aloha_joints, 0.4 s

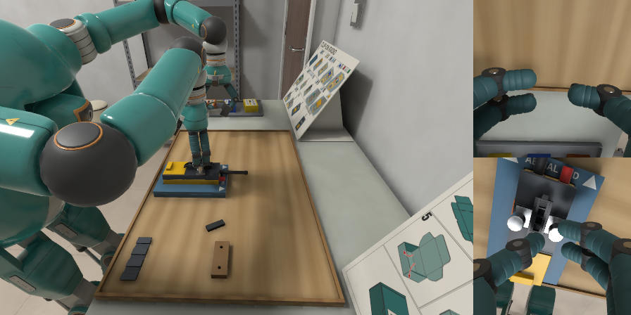R joints 94 33 -59 101 82 -102 154, 437 1 97, 0 0 -100, 35 -94 0, 13, tips 0 -15 145, 12 13 146, -12 16 146. L joints 108 80 -86 112 -80 80 -126, 461 258 115, 0 0 -100, -100 0 0, 25, tips 0 21 129, 12 -20 131, -12 -20 130. Torso joints 436. Base. Camera 553 -517 430, -4 84 -54, 100 4 -2
[1.878, 1.389, -1.508, 1.950, -1.390, 1.393, -2.193, 0.20, 0.000, 0.021, 0.129, 0.012, -0.020, 0.131, -0.012, -0.020, 0.130, 1.648, 0.581, -1.037, 1.758, 1.435, -1.779, 2.696, 0.10, 0.000, -0.015, 0.145, 0.012, 0.013, 0.146, -0.012, 0.016, 0.146, 0.436, 0.000, 0.000, 0.000]

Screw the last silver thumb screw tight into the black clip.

[1.875, 1.387, -1.510, 1.948, -1.391, 1.391, -2.194, 0.20, 0.000, 0.021, 0.129, 0.012, -0.021, 0.130, -0.012, -0.021, 0.130, 1.727, 0.618, -1.092, 1.759, 1.512, -1.732, 2.119, 0.18, 0.000, -0.020, 0.145, 0.012, 0.019, 0.146, -0.012, 0.020, 0.146, 0.437, 0.000, 0.000, 0.000]
